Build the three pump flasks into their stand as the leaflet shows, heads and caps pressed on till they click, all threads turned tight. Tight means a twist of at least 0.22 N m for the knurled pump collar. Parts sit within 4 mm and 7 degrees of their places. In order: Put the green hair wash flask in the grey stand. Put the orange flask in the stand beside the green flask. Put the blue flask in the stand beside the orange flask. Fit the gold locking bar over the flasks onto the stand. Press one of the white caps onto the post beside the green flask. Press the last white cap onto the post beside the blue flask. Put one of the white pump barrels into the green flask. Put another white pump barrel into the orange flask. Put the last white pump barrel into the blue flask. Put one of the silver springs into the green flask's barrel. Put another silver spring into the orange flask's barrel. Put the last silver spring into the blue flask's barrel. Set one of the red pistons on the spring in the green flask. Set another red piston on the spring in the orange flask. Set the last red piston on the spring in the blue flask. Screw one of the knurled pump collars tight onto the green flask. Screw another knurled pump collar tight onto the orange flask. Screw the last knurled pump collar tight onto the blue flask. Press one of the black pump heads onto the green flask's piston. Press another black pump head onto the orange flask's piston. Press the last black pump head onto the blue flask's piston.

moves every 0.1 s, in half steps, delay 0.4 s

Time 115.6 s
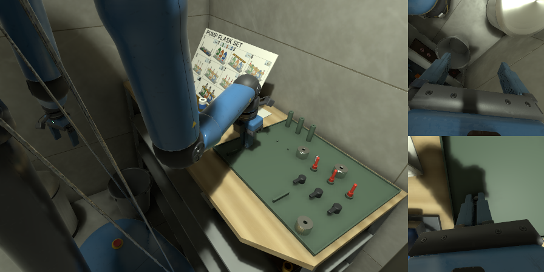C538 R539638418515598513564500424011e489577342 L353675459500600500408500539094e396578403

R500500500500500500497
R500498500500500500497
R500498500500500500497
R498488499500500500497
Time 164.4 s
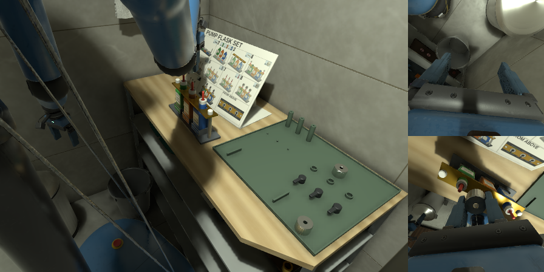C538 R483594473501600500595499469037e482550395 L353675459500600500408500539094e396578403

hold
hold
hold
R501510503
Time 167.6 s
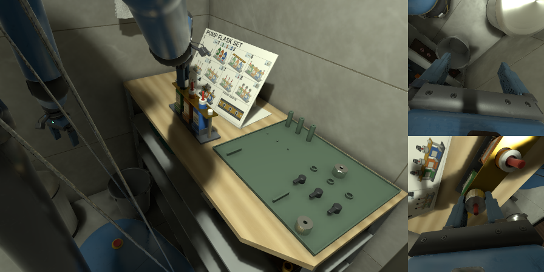C538 R480611477500600500455500411037e480548397 L353675459500600500408500539094e396578403

R502504497500606500500
R499504497500606500500
R499504497499608502500
R499504497499608502500
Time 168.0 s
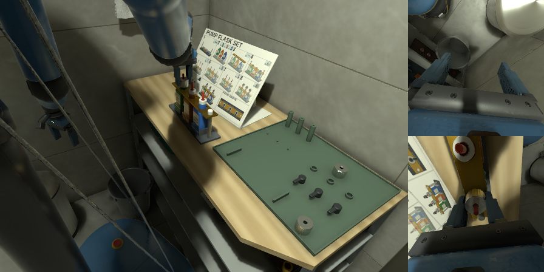C538 R480611477500600500404500472037e481548397 L353675459500600500408500539094e396578403

R499504497499608502500
R499504497499608502500
R499504497499608502500
R499502497500606500500
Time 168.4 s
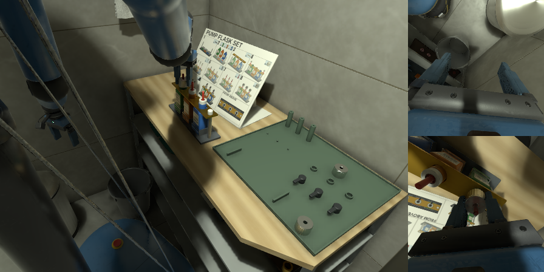C538 R480611477500600500414500551037e481548397 L353675459500600500408500539094e396578403

R498502499500606500500
R498502499500608500500
R498502499502608501500
R500502500502608501500
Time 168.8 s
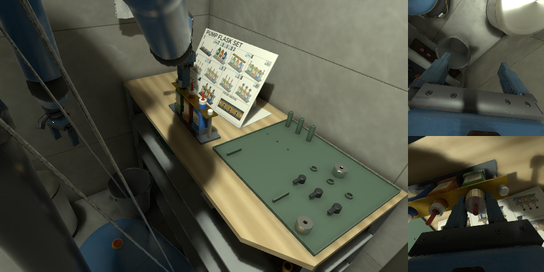C538 R480612477500600500477500597037e481548397 L353675459500600500408500539094e396578403

R500502500500608500500
R500502500500606500500
R500502500500598500510
R500502500500562500500
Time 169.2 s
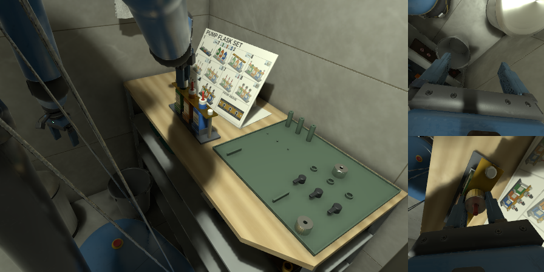C538 R480612477500600500556500583037e481548397 L353675459500600500408500539094e396578403

hold
hold
hold
hold
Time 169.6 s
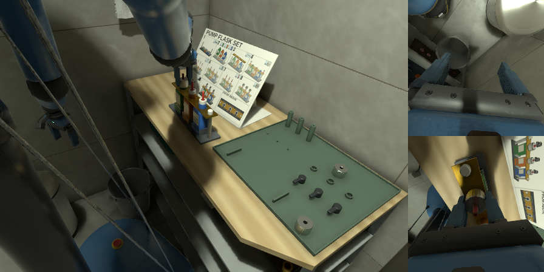C538 R480612477500600500595500530037e481548397 L353675459500600500408500539094e396578403

R500498500500492500500
R500498500500456500500
R500498500502416501500
R500500500502398501500
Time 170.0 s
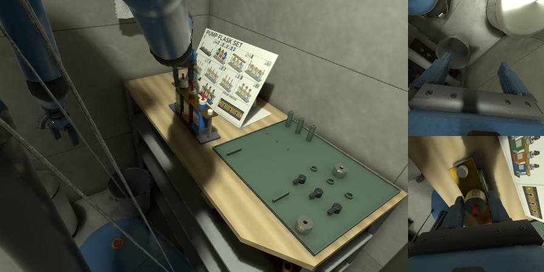C538 R480612477500600500596500529047e481548397 L353675459500600500408500539094e396578403

R500500500500394500500
R500500500501394498500
R500500500501394498500
R499500497500394500500
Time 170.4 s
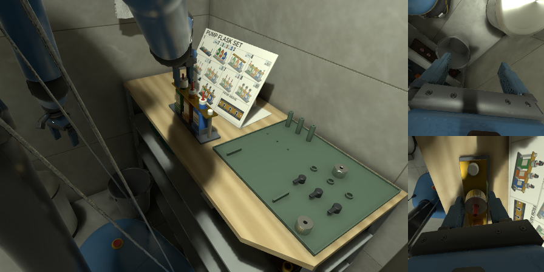C538 R480612477499600500567500574047e481548397 L353675459500600500408500539094e396578403

R498498499500394500500
R500500500500394500500
R500500500498394499500
R501500498500394500500
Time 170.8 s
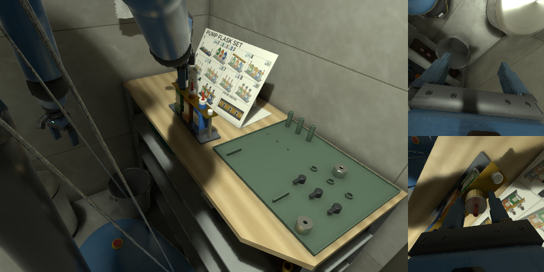C538 R480612477500600500492500600047e481548397 L353675459500600500408500539094e396578403

R500498500500394500500
R500498500500396500500
R500500500500396500500
R501500498500394500500
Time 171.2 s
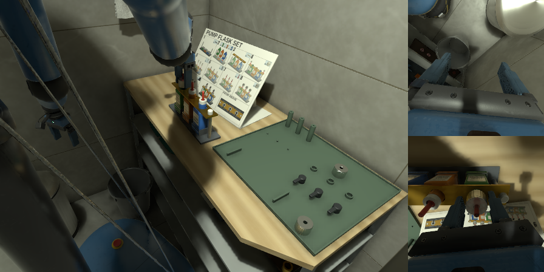C538 R480612477500600500422500562047e481548397 L353675459500600500408500539094e396578403

R500498500500394500500
R500500500500394500500
R500500500500394500500
R500500500501394498500
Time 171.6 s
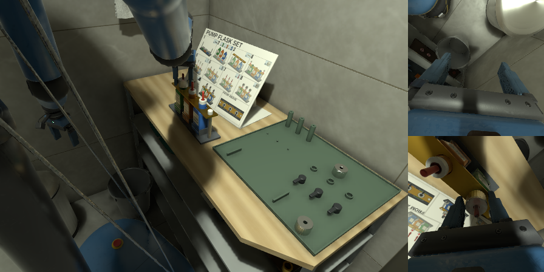C538 R480612477500600500401500486047e481548397 L353675459500600500408500539094e396578403

R500498500501394498500
R500498500500396500500
R500500500500396500500
R500500500500394500500
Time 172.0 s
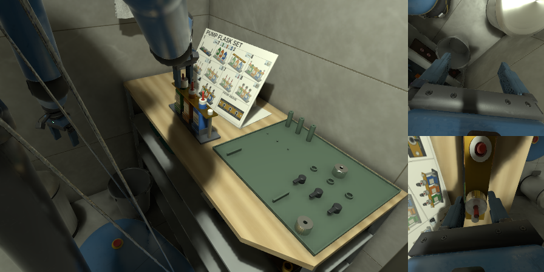C538 R480612477500600500442500418047e481548397 L353675459500600500408500539094e396578403

R500500500500394500500
R500498500500394500500
R501500498500394500500
R500500500500394500500
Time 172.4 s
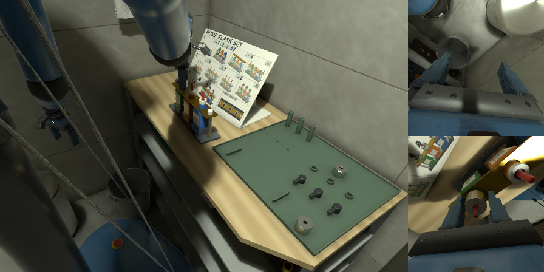C538 R480612477500600500520500402047e480548397 L353675459500600500408500539094e396578403

R500500500500402500500
R500498500500440500500
R500500500500480500500
R500500500
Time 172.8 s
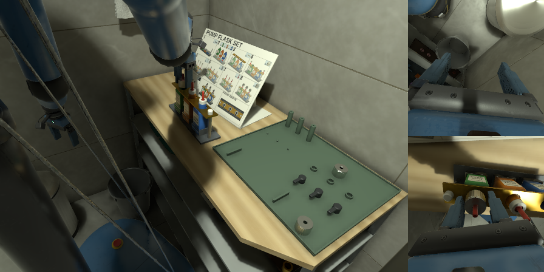C538 R480612477500600500585500447047e481548397 L353675459500600500408500539094e396578403

R500498500500500500482
hold
hold
hold
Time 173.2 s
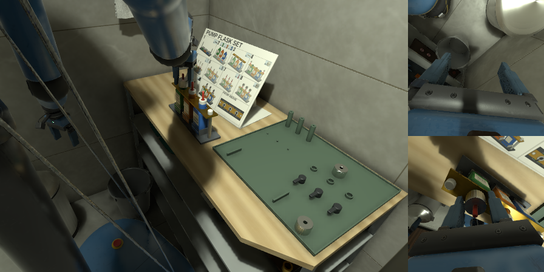C538 R480612477500600500596500472047e481548397 L353675459500600500408500539094e396578403

hold
hold
hold
hold
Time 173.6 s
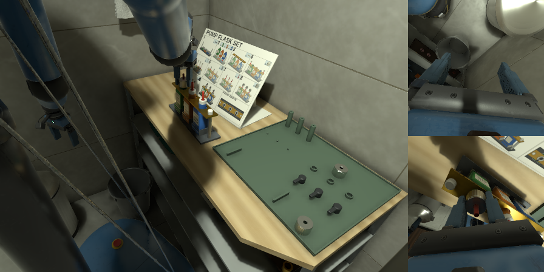C538 R480612477500600500596500472038e481548397 L353675459500600500408500539094e396578403

hold
R499500497
hold
hold
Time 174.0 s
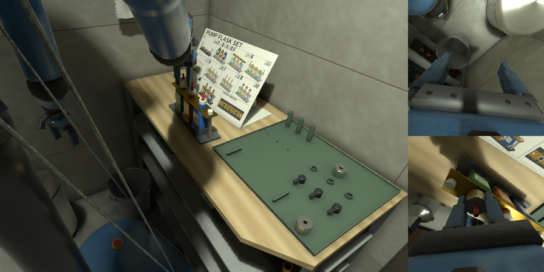C538 R480612477500600500596500472038e481548397 L353675459500600500408500539094e396578403

hold
R501500498500546500500
R501500498500592500500
R501500498500604500500
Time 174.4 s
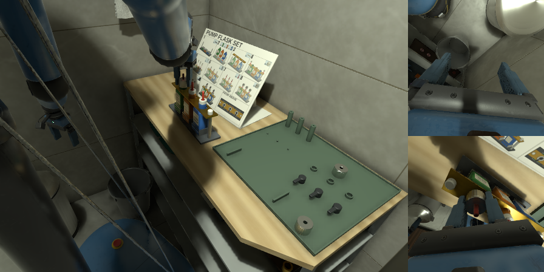C538 R480612477500600500596500472038e480548397 L353675459500600500408500539094e396578403

R501500498500604500500
R501500498500606500500
R501500498500606500500
R501500498500606500500
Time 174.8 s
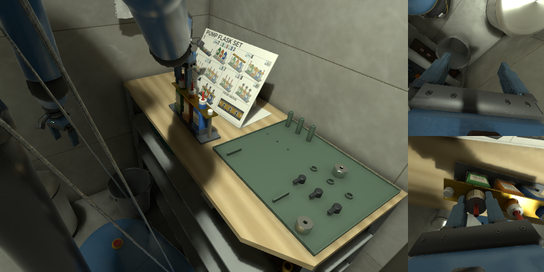C538 R480612477500600500567500426038e480548397 L353675459500600500408500539094e396578403

R501500498500606500500
R501500498498606499500
R501502498498606499500
R501500498498606499500
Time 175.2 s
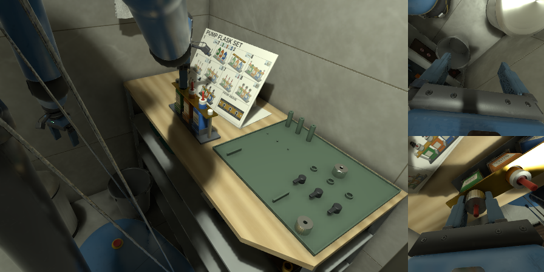C538 R480612476500600500493500400038e481548397 L353675459500600500408500539094e396578403

R501500498498606499500
R501500498498606499500
R501500498498606499500
R501500498498606499500
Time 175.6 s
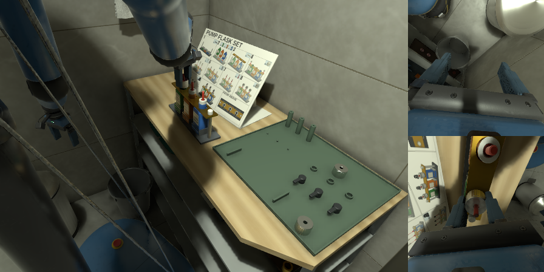C538 R480612477500600500422500437038e481548397 L353675459500600500408500539094e396578403

R501500498498606499500
R502500497498606499500
R502500497498606499500
R501500498498606499500
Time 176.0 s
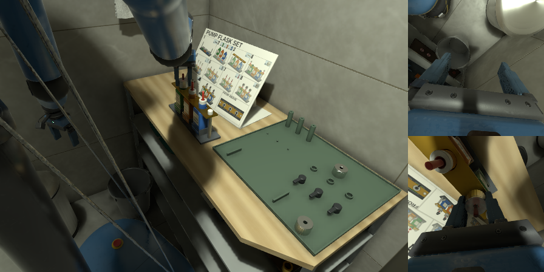C538 R480612477499600500401499513038e481548397 L353675459500600500408500539094e396578403

R501500498498604499500
R501500498498606499500
R501500498498606499500
R501500498498606499500
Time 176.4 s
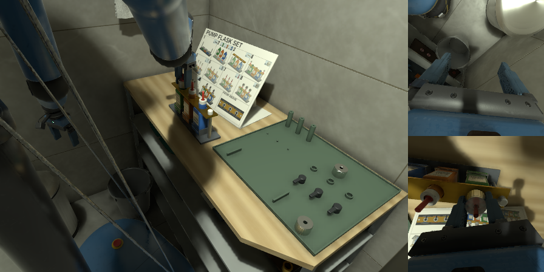C538 R480612477499600500442499581038e481548397 L353675459500600500408500539094e396578403

R501500498498606499500
R501500498500606500500
R501500498500606500500
R501500498498606499500
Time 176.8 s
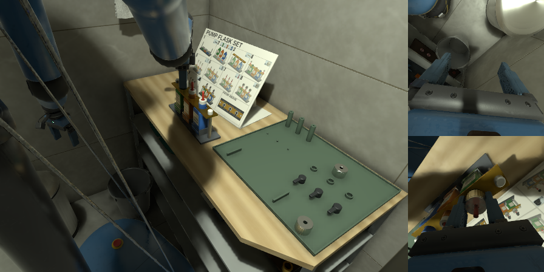C538 R480613477500600501519500598038e481548397 L353675459500600500408500539094e396578403

R499500497497598501510
R499500497500560500500
R499500497500520500500
R501500498
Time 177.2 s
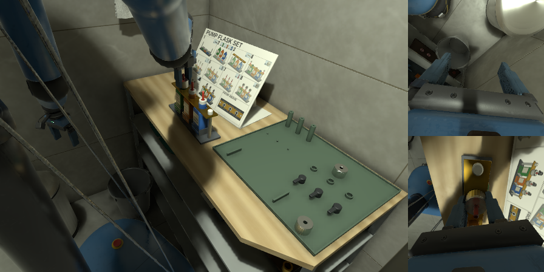C538 R480613477500600501584500554038e481548397 L353675459500600500408500539094e396578403

R500500500500492500500
R500500500500454500500
R500500500500414500500
R500498500500398500500
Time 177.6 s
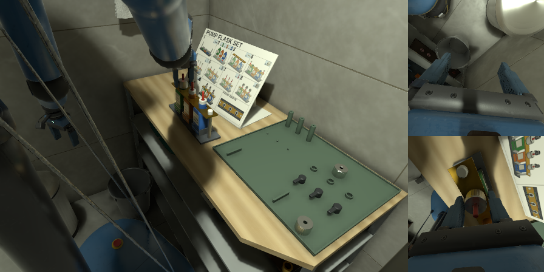C538 R480613476500600501596500529048e481549396 L353675459500600500408500539094e396578403

R500498500500396500500
R500498500500394500500
R500500500500394500500
R500500500500394500500
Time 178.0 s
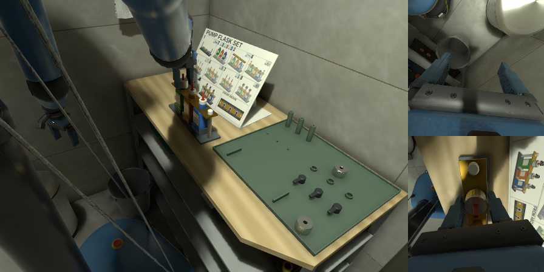C538 R480613476500600500567500574048e481549396 L353675459500600500408500539094e396578403

R500500500500394500500
R500498500500394500500
R500498500500394500500
R500500500500394500500
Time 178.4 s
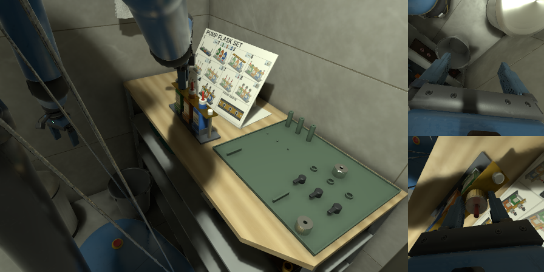C538 R480613476500600500492500600048e481548397 L353675459500600500408500539094e396578403

R500500500500394500500
R500498500500394500500
R501498498500396500500
R501500498500396500500
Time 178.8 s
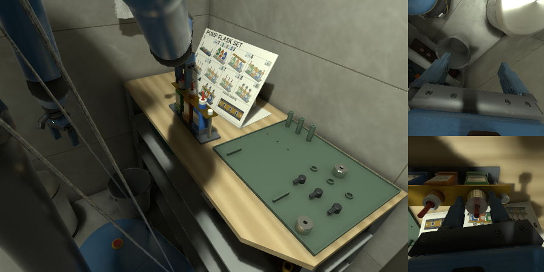C538 R480613476499600500422500562048e481548397 L353675459500600500408500539094e396578403

R500500500500394500500
R500500500501394498500
R500500500501394498500
R498500499500394500500
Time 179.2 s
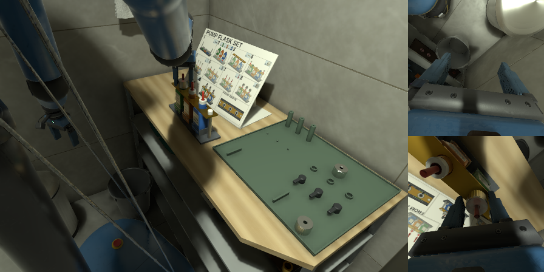C538 R480613476500600499401500486048e481548397 L353675459500600500408500539094e396578403

R500498500500394500500
R500498500500394500500
R500500500500394500500
R500500500500394500500
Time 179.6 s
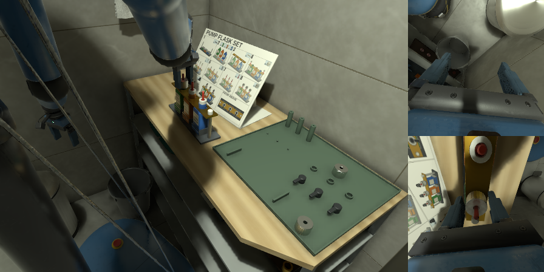C538 R480613476500600500442500418048e480548397 L353675459500600500408500539094e396578403

R500500500500394500500
R500500500500394500500
R500498500500402500500
R500498500500440500500
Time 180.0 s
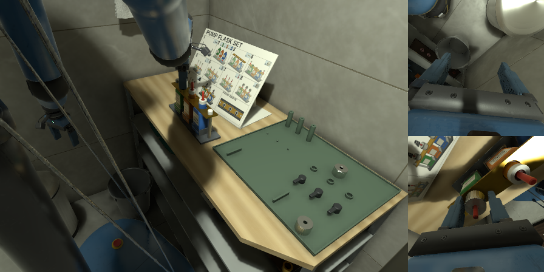C538 R480613476500600500520500402048e481548397 L353675459500600500408500539094e396578403

R500500500500480500500
hold
R500498500500500500481
hold
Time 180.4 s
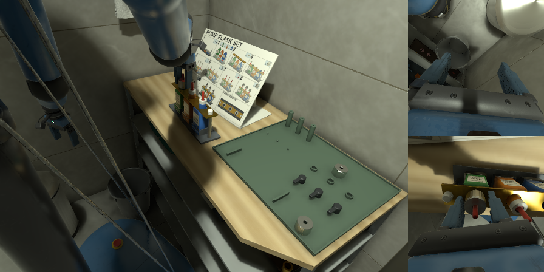C538 R480613476500600500576500436048e481548397 L353675459500600500408500539094e396578403

hold
hold
hold
hold
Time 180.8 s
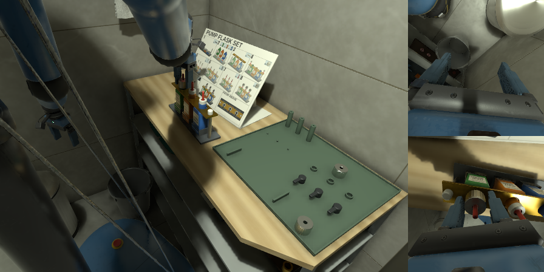C538 R480613477500600500577500437048e481548397 L353675459500600500408500539094e396578403

hold
hold
R501500498500542500500
R501502498500584500500
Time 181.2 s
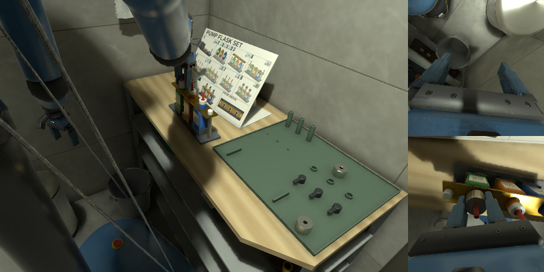C538 R480613477500600500577500437037e480548397 L353675459500600500408500539094e396578403

R501502498500598500500
R501502498500598500500
R501502498500598500500
R500502500500598500500
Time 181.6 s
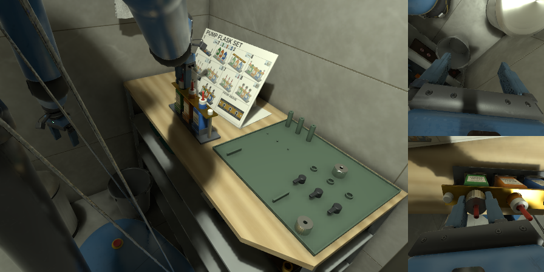C538 R480613477500600500554500416037e481548397 L353675459500600500408500539094e396578403

R500502500500598500500
R501502498499598497500
R501502498499598497500
R501502498500598500500
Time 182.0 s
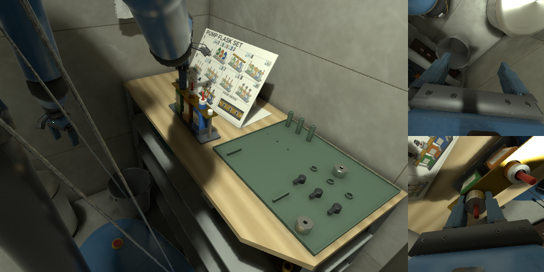C538 R480613476500600500481500402037e481548397 L353675459500600500408500539094e396578403

R501502498500598500500
R501502498498598499500
R501502498498598499500
R501502498498598499500
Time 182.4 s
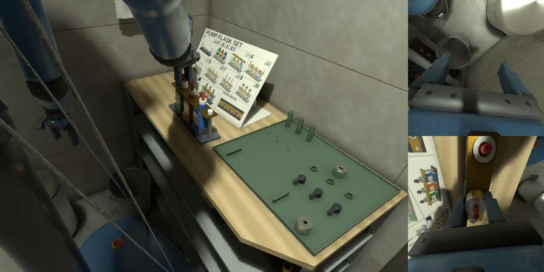C538 R480613477499600500419499441037e481548397 L353675459500600500408500539094e396578403

R501502498498598499500
R502502497498598499500
R502502497498598499500
R502502497498598499500
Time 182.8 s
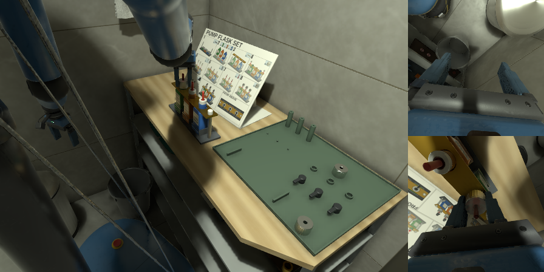C538 R480613477499600500401499513037e481548397 L353675459500600500408500539094e396578403

R502502497498598499500
R501502498498598499500
R501502498498598499500
R502502497497594501500
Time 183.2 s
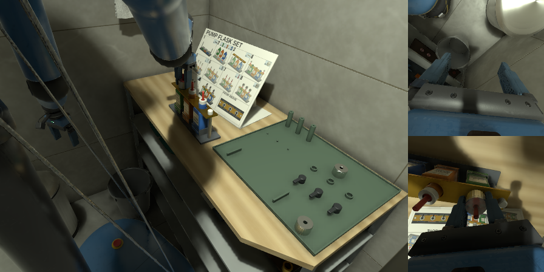C538 R480613477499600501436499577037e481548396 L353675459500600500408500539094e396578403

R502502497497568501500
R501502498498542499500
R501502498498532499500
R502502497498530499500
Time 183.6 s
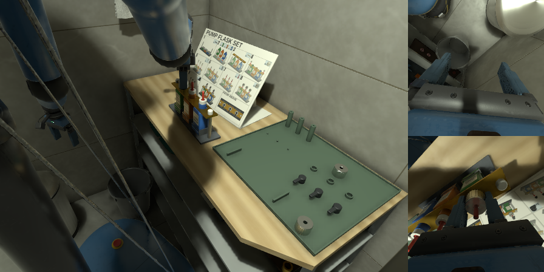C538 R480613477499600501505499600037e481548396 L353675459500600500408500539094e396578403

R502502497498528499500
R500502496497530501500
R500502496497530501500
R502502497497528501500
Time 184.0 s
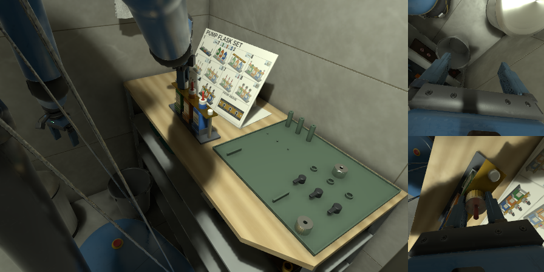C538 R480613477500600501533499594037e481548397 L353675459500600500408500539094e396578403

R502504497498524499500
R500500500500490500500
hold
hold
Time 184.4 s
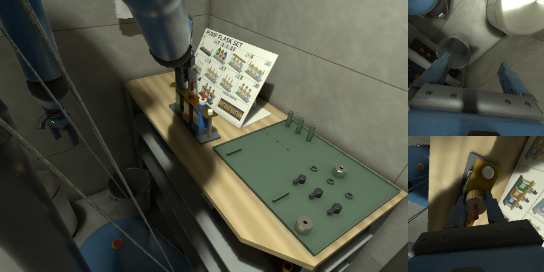C538 R480613477500600501552499586037e481548397 L353675459500600500408500539094e396578403

hold
hold
R500500500502500501512
hold
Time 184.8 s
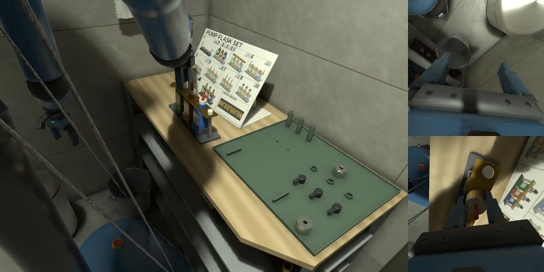C538 R480613477500600501549500587037e481548397 L353675459500600500408500539094e396578403

hold
R500500500500498500500
hold
hold
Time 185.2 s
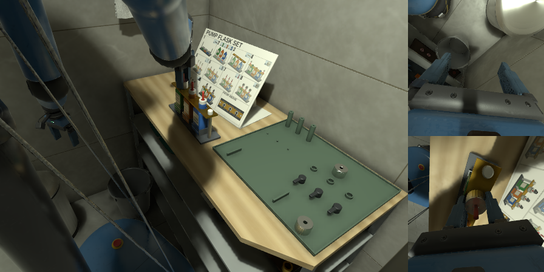C538 R480613477499600501549500587037e481548396 L353675459500600500408500539094e396578403

R500486500
R500462500
R501440498
R502424497
